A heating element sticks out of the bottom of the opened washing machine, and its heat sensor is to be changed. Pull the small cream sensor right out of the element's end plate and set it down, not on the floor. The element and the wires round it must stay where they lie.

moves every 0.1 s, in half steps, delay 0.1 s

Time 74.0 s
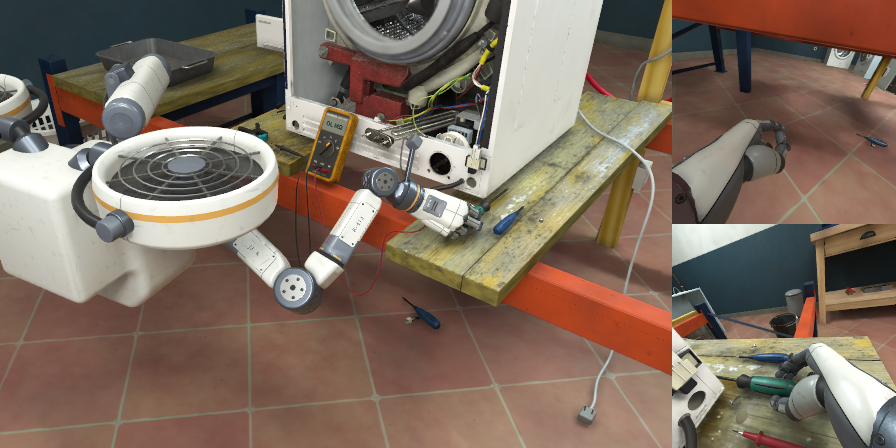C533 R571673519553565554574496432025t515527625i524566626m507568626r490540566l479539559e485685477 L411751603572569491480509402000t533422594i528390622m506460564r490462559l478462555e306703580

Rt502523493i499490497m499491496r500500497
Rt502523492i498489497m499490496l501500497
Rm499489496r500500497
Rt502521493i498488497r500500497l501501498
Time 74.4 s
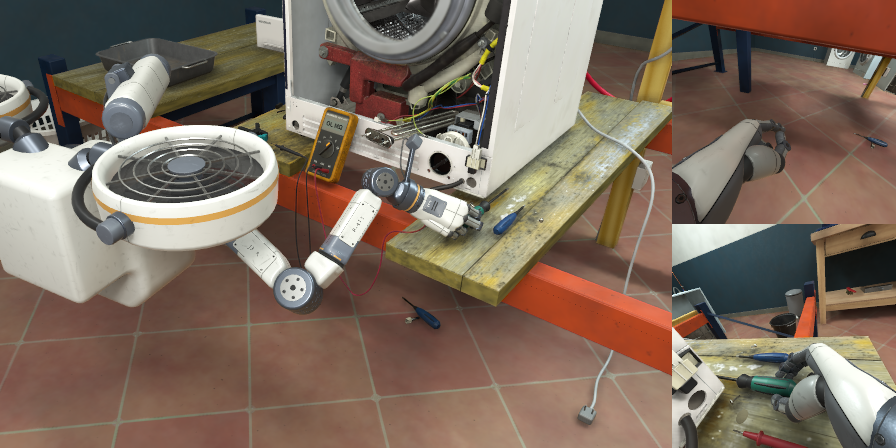C533 R571673519553565554574496432022t515530624i524566625m507567625r490540564l479539557e485685477 L411751603572569491480509402000t533422594i528390622m506460564r490462559l478462555e306703580

Rl500500498
R499502498r500500497l500500498
R496494498
R494482494r499500497l500501498
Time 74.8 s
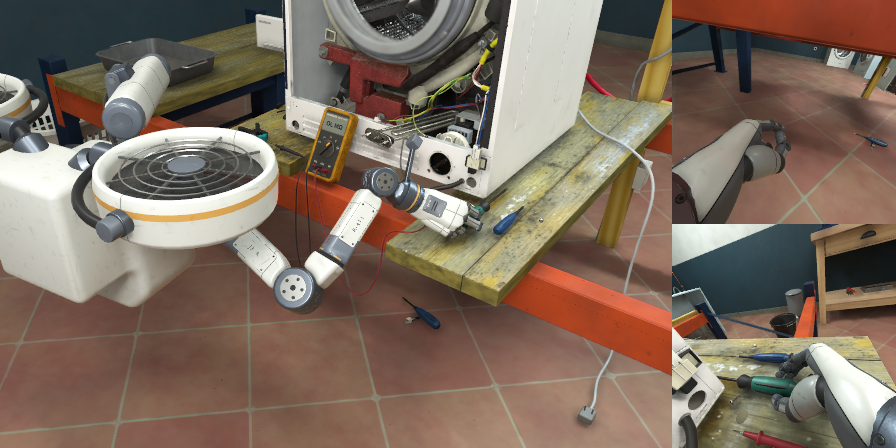C533 R570673519553565554574496432022t515530624i524565626m506567625r491540560l479540554e485685477 L411751603572569491480509402000t533422594i528390622m506460564r490462559l478462555e306703580

R489472486t502518495i499490497m500491497r499501497l500501498
R480472475t502515496i499492498m500493498l500501498
R469478460e484508489
R462486448t503518494i498491497m500492497r500501499l500501499
